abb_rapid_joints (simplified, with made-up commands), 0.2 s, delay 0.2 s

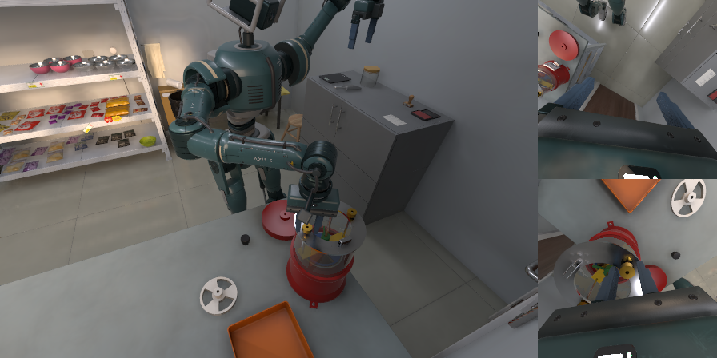R joints 94 42 -89 69 91 -94 -100, 569 -305 278, 0 0 -100, -80 -59 0, 33. L joints -8 134 47 100 -39 108 -139, 317 270 567, 0 0 -100, 0 100 0, 110. Torso joints 474. Base. Camera 763 -653 775, -52 54 -66, 72 70 1
T_ROB_R: MoveAbsJ [93.5,42.2,-89.1,68.9,91.2,-93.9,-99.7], v10, fine, tool0;
T_ROB_R: g_MoveTo 33.2;
T_ROB_L: MoveAbsJ [-8.5,133.6,47.2,99.8,-38.6,107.7,-139.3], v10, fine, tool0;
T_ROB_L: g_MoveTo 110.0;
Set_torso [474.4];
Set_base [0.0,0.0,0.0];

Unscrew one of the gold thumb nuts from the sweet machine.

T_ROB_R: MoveAbsJ [96.2,41.9,-92.2,68.6,93.4,-93.5,-51.7], v80, fine, tool0;
T_ROB_L: MoveAbsJ [-8.4,134.4,47.6,98.0,-38.1,108.8,-139.8], v40, fine, tool0;
Set_torso [465.9];
